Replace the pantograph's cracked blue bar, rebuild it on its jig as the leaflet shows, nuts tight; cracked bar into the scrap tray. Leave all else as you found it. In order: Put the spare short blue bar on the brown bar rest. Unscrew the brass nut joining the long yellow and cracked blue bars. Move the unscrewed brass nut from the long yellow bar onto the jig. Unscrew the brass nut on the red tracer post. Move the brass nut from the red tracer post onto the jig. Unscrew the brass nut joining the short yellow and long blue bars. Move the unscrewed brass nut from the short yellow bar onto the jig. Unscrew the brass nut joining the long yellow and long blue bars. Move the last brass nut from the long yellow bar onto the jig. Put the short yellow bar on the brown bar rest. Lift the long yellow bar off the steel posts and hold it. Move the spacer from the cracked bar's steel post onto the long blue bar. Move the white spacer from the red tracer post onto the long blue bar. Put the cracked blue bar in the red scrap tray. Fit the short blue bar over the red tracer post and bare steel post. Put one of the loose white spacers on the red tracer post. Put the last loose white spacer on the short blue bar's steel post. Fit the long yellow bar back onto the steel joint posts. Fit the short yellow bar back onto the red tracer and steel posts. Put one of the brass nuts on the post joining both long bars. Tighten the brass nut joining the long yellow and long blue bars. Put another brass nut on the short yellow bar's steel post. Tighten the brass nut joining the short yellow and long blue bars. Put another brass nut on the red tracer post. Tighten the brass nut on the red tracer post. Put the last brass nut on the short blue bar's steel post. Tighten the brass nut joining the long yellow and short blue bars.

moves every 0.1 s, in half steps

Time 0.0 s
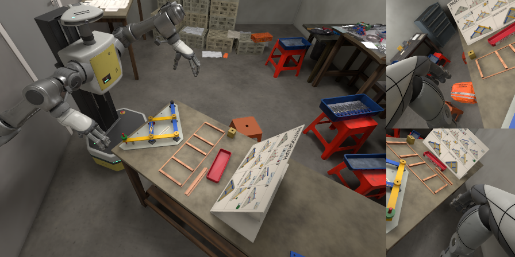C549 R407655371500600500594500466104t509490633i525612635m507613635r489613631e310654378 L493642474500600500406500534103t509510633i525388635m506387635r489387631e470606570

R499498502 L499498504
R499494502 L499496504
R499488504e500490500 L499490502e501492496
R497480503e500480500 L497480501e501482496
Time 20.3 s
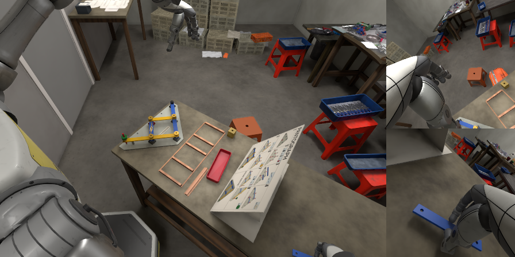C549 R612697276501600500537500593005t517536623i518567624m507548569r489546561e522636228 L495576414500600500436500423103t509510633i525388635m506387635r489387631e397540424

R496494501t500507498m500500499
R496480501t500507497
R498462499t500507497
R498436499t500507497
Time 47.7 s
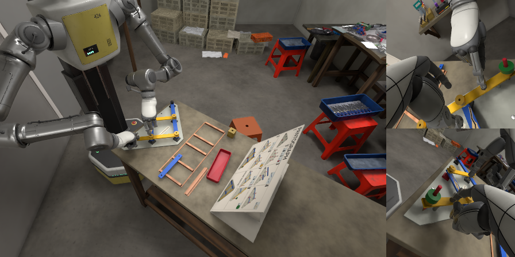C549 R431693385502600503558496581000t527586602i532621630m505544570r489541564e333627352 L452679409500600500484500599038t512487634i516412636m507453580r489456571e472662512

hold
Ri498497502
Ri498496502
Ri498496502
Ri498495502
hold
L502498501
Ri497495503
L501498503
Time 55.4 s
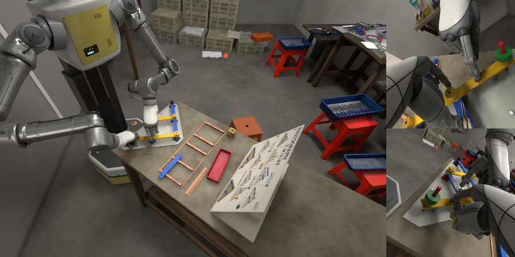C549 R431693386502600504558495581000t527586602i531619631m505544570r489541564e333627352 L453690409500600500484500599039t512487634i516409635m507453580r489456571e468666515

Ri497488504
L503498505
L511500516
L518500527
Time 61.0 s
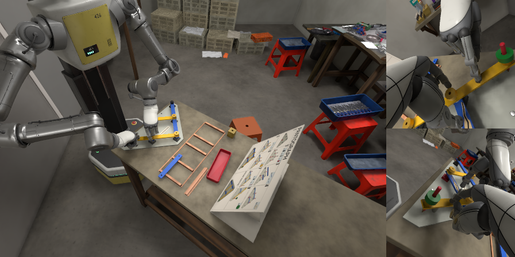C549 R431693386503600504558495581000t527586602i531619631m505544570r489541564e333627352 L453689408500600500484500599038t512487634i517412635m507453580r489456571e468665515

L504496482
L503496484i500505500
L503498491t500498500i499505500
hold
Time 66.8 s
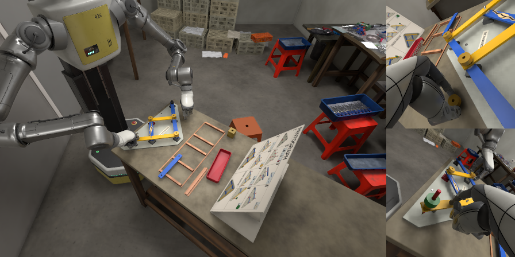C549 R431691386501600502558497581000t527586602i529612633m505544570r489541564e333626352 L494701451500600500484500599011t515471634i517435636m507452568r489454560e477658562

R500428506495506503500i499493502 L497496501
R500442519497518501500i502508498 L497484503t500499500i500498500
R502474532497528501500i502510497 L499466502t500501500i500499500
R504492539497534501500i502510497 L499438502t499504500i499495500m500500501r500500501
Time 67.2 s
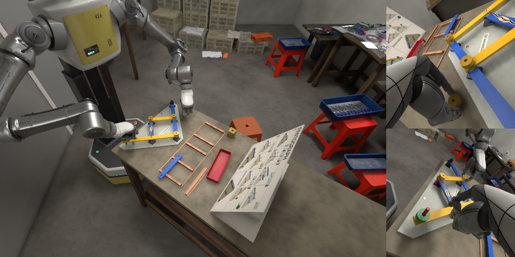C549 R431681389500600500567500574000t527586602i530613633m505544570r489541564e331622351 L494697451500600500484500599014t515472634i517432636m507452568r489454560e478656563

R506498540500534500500i501505498 L494418500t499507499i499490499m500500502r500502505
R504500539501534498500i501503499 L468420494t498509499i499488499m500501508r500501506
R504500539500534500500 L437434485t498510500i499488500m500501505r500501506
R504500539500534500500 L414462479t498511500i500489500m500500507r500501506
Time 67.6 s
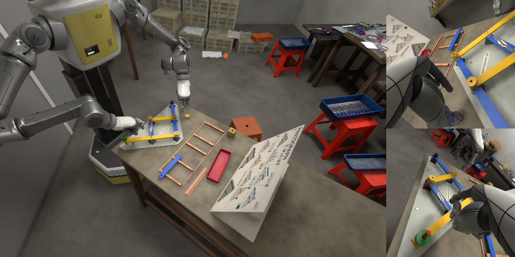C549 R432680397500600500584500554000t527586602i531618631m505544570r489541564e329630354 L487682450500600500484500599029t513481634i516420635m507453574r489455566e482653560

R504500539500534500500 L403484476i500491500m500500506r500501505
R504500539498534499500 L397496474i500495500
R506500540498534499500 L395498473t500501500i500498500
R506508540499534497500 L394498475t500498500
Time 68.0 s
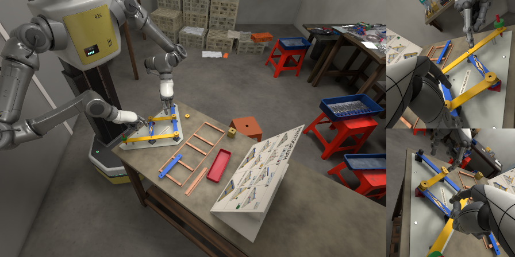C549 R434681406500600500595500531000t527586602i531619631m505544570r489541564e331643362 L466679444500600500484500599040t512489634i516411636m507453580r489456571e476661550

R503518535501530498500 L400502477
R501538522500518500500 L420522479
R501556511 L444542485
R501558504498502499500 L470548494
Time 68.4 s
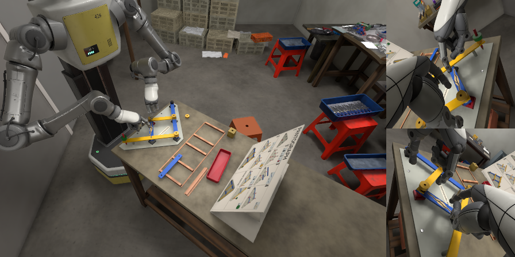C549 R434688410500600500599500517000t527586602i531619631m505544570r489541564e331654370 L449684440500600500484500599038t512487634i516411636m507453580r489456571e468669542

R499546502 L490538499
R499534502 L499520502
R499522502
R497520501
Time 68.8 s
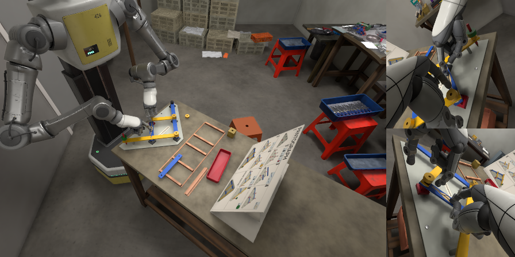C549 R434695410502600500599498516000t527586602i531620631m505544570r489541564e328657374 L447689440500600500484500599038t512487634i516411636m507453580r489456571e465670543

hold
Ri500497501
Ri500496501
hold
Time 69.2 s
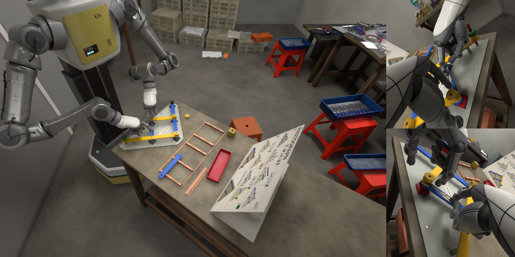C549 R435695410504600501599496516000t527586602i531621630m505544570r489541564e327657374 L447689439500600500484500599038t512487634i516411636m507453580r489456571e465670543

L499500502
hold
Ri499496502
hold
Ri499495502
Ri499495502
Ri499495503
Ri499494503
hold
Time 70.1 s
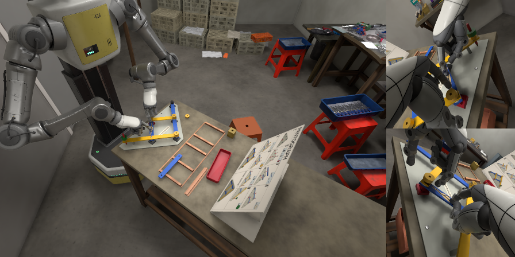C549 R435695410505600501599495516000t527586602i531620631m505544570r489541564e327657374 L447689439500600500484500599038t512487634i516411636m507453580r489456571e465671543

Ri500495502
hold
hold
hold
R497514501
hold
hold
Ri499496501
hold
Ri499495501
Ri499494502
Ri499493502
Ri499493503
hold
Ri499492503
hold
Ri499492503
hold
Ri499492503
hold
hold
Ri499491503
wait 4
Ri499491504
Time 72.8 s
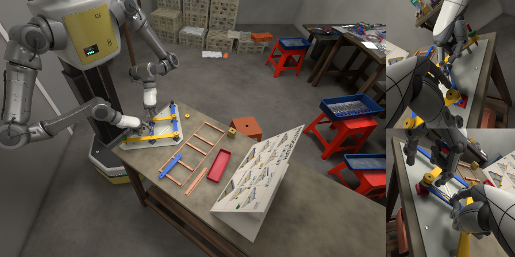C549 R435695410505600501599495516000t527586602i531619631m505544570r489541564e327657374 L447689439500600500484500599038t512487634i516411636m507453580r489456571e465671543

Ri499490504
hold
Ri499492503
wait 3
Ri499493502
hold
hold
Ri499491502
Ri499490503
Ri499490503
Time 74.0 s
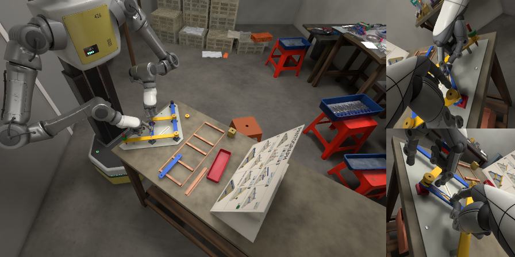C549 R435695410505600501599495516000t527586602i531619630m505544570r489541564e327657374 L447689440500600500484500599038t512487634i516411636m507453580r489456571e465671543

hold
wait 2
L511500516
Ri499489504 L519502532
L518502535
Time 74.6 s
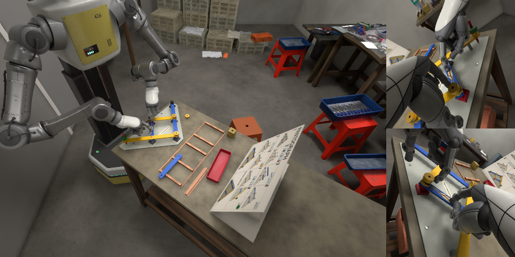C549 R435695410505600501599495516000t527586602i531619631m505544570r489541564e327657374 L450690443500600500484500599040t512487634i516408635m507453580r489456571e466670547

L510500533
L499500529i500505500
L487500525i501506500
L475500517
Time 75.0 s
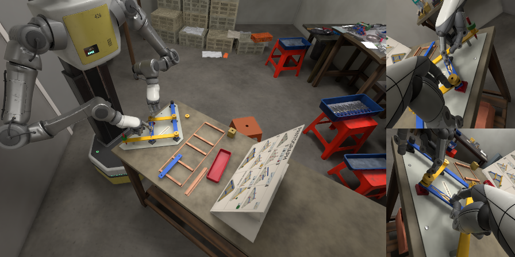C549 R435695411505600501599495516000t527586602i531619631m505544570r489541564e327657374 L449690449500600500483500599038t512487634i515411635m507453580r489456571e465669553

L470500509i502505500
L467500497
L471500486i501499500
L480500478i501497500
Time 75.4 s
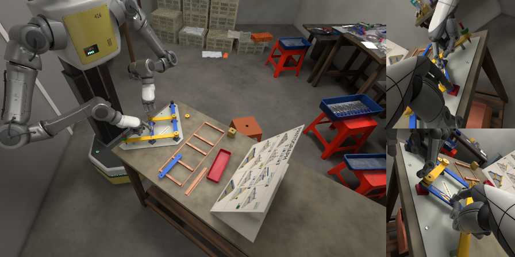C549 R435695411505600501599495516000t527586602i531619631m505544570r489541564e327657374 L443690448500600500484500599036t512487634i517417635m507453580r489456571e462672552

L489500475i500496500
L502498475i500494500
L512498477i499494500
L522498484i499494500
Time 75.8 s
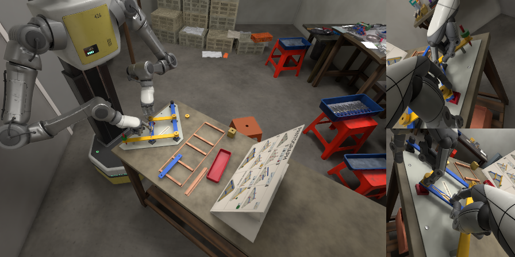C549 R435695410505600501599495516000t527586602i531619631m505544570r489541564e327657374 L443690443500600500484500599037t512487634i518414635m507453580r489456571e462672546

L530500493i498494500
Ri498488504 L534500505
L531500515
L520500523
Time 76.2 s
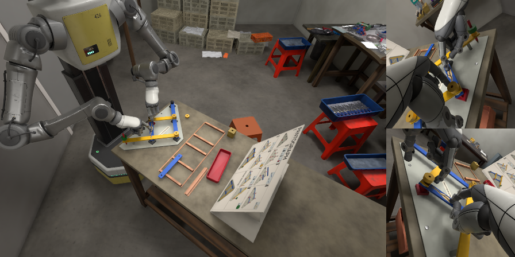C549 R435695410505600501599495516000t527586602i531619631m505544570r489541564e327657374 L450690444500600500484500599041t512487634i516406635m507453580r489456571e465670548

Ri498488503 L509500528i499504501
L499498527i500505501
L487498525i500507501
L477500518i501507500
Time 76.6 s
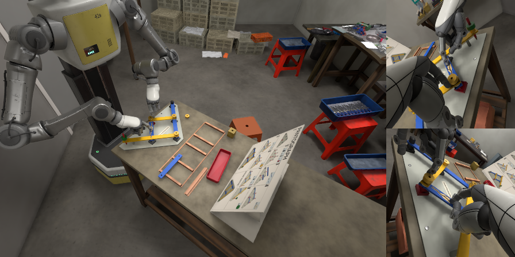C549 R435695411505600501599495516000t527586602i531618631m505544570r489541564e327657374 L449689449500600500483500599039t512487634i514409636m507453580r489456571e465670553

L472500509
Ri499488504 L467500497i503504500
L469502485
Ri499488504 L480500478i502498500
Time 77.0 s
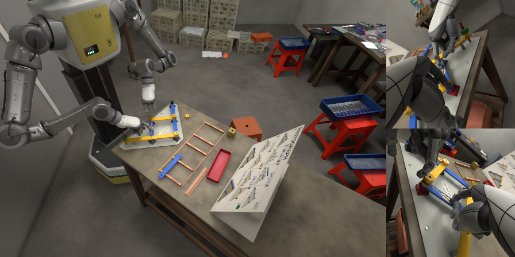C549 R435695411505600501599495516000t527586602i531619631m505544570r489541564e327657374 L443690448500600500484500599035t512487634i517417636m507453580r489456571e461672552

Ri499488504 L489500475i501496500
L502500475i500495500
L512500477i499494500
L522500484i499494500
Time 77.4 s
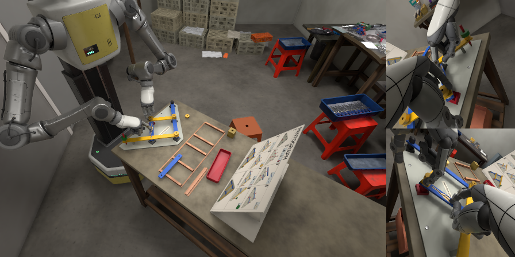C549 R435695411505600501599495516000t527586602i531619631m505544570r489541564e327657374 L444690443500600500484500599037t512487634i518414635m507453580r489456571e461673546

L530498493i499493500
L534500505i498496500
L531500515
L520500523i498503500
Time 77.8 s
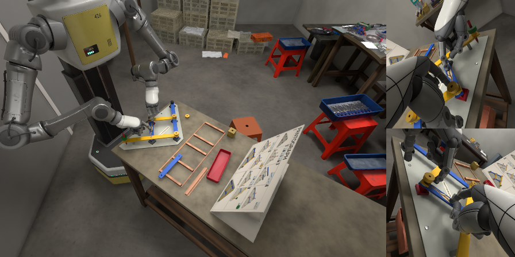C549 R435695410505600501599495516000t527586602i531619631m505544570r489541564e327657374 L450690444500600500484500599041t512487634i516406635m507453580r489456571e465670548

L511498529i499504500
L499498527i499505500
L487500525i500506500
L477500518i501506500e492502512
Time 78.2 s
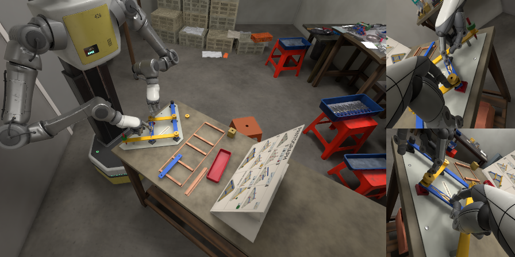C549 R435695411505600501599495516000t527586602i531618631m505544570r489541564e327657374 L449689449500600500483500599039t512487634i514409635m507453580r489456571e464670553

L470500509e491506501
Ri499488503 L467500497i502503500
L469500485i502500500
L480500478i502498500
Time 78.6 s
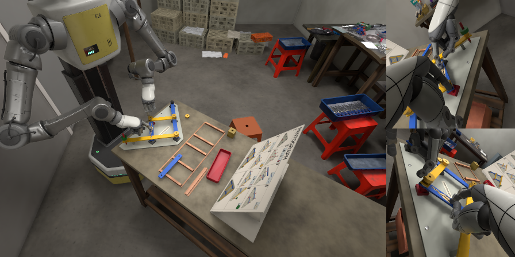C549 R435695411505600501599495516000t527586602i531618631m505544570r489541564e327657374 L444689448500600500484500599036t512487634i516417635m507453580r489456571e461672552

L489500475i501495500
L503500473
L513500475i500494500
L525500477i499494500
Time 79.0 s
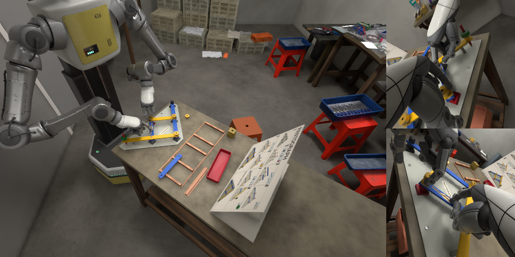C549 R435695411505600501599495516000t527586602i531619631m505544570r489541564e327657374 L444690442500600500484500599037t512487634i518414635m507453580r489456571e462672546

L530500479i499494500
L523500489i498496500
Ri498487504 L509498497i499500500
Li499502500
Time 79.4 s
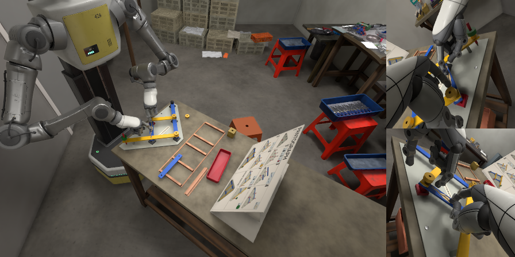C549 R435695411505600501599495516000t527586602i531619631m505544570r489541564e327657374 L448690440500600500484500599040t512487634i516409635m507453580r489456571e464671544

hold
Ri498487505 L501500504i500502500
L509500516
L518500527
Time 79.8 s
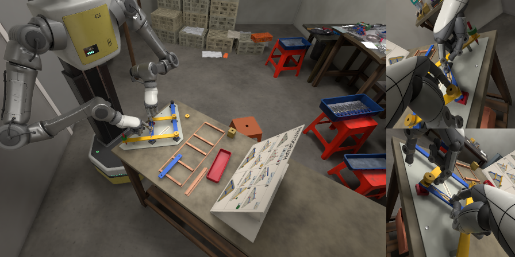C549 R435695411505600501599495516000t527586602i531619632m505544570r489541564e327657374 L449690442500600500484500599039t512487634i516410635m507453580r489456571e464671545

Ri499488504 L514500532
L508500532
Ri498488503 L497500528i501504500
Ri498488503 L488500523i501505501
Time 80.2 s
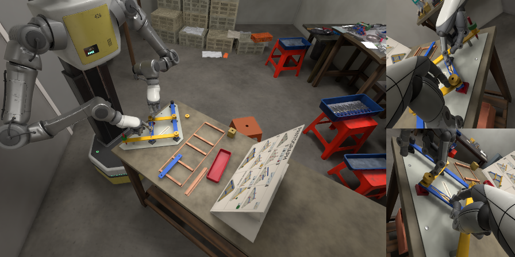C549 R435695411505600501599495516000t527586602i531618632m505544570r489541564e327657374 L450690448500600500484500599039t512487634i515409635m507453580r489456571e465670552

L475500517i501506501
Ri499489503 L470500509
L467500497i502502500
L469500485i502499500
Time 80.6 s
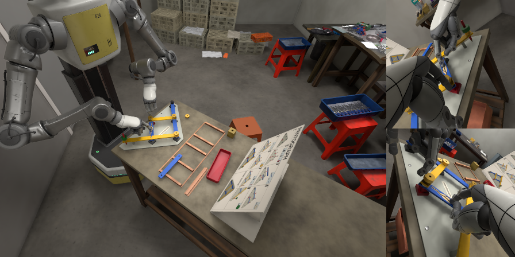C549 R435695411505600501599495516000t527586602i531618631m505544570r489541564e327657374 L444690449500600500484500599036t512487634i516417636m507453580r489456571e462671553

Ri499489503 L478500478i501497500
L490500473i500495500
L502500475i500494500
L512498477i499493500
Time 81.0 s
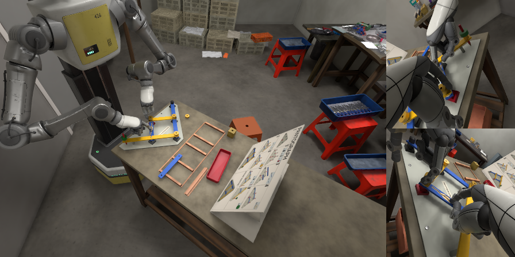C549 R435695411505600501599495516000t527586602i531619631m505544570r489541564e327657374 L443690444500600500484500599036t512487634i518415636m507453580r489456571e461673547

L522498484
L530500493i498494500
L532500505
L527498515
